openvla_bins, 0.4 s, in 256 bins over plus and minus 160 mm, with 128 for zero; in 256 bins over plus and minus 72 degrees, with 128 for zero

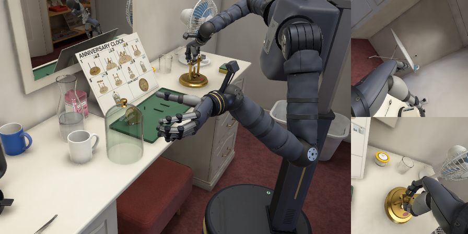R 83 -293 1749, -5 86 51, -42 -48 77, 24, tips 15 27 124, 24 67 125, 7 66 125, -10 40 66, -22 39 59. L -32 -20 767, -98 -9 -18, -10 -59 80, 96, tips 15 12 123, 21 -106 124, 4 -106 125, -13 -107 122, -28 -104 102. Camera 762, 5 -86 -51

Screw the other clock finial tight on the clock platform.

128 128 128 131 65 90 64 128 128 128 128 128 128 128 128 128 128 128 128 128 128 128 128 128 128 128 128 128 255 128 128 128 128 128 128 128 128 128 128 128 128 128 128 128
